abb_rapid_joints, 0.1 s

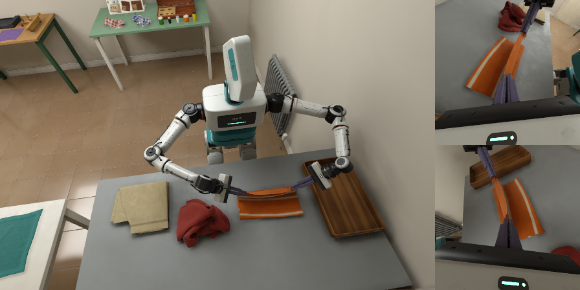R joints 82 44 -82 99 116 -56 -13, 479 -18 106, 1 74 -67, 85 -36 -38, 2. L joints 93 67 -96 87 137 -72 -47, 483 245 106, 2 -74 -68, -85 -37 38, 3. Torso joints 269. Base. Camera 886 -160 1143, -58 4 -82, 12 99 -4
T_ROB_R: MoveAbsJ [82.2,43.6,-81.7,98.6,115.6,-55.8,-12.5], vmax, fine, tool0;
T_ROB_R: g_MoveTo 2.4;
T_ROB_L: MoveAbsJ [92.8,66.8,-95.7,86.8,137.3,-72.4,-46.7], vmax, fine, tool0;
T_ROB_L: g_MoveTo 2.6;
Set_torso [268.7];
Set_base [0.0,0.0,0.0];

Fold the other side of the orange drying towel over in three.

T_ROB_R: MoveAbsJ [81.7,45.3,-79.6,102.0,115.3,-56.5,-19.4], vmax, fine, tool0;
T_ROB_R: g_MoveTo 5.6;
T_ROB_L: MoveAbsJ [92.3,69.5,-93.6,89.9,137.5,-73.6,-54.4], vmax, fine, tool0;
T_ROB_L: g_MoveTo 0.0;
Set_base [-0.2,0.0,0.0];
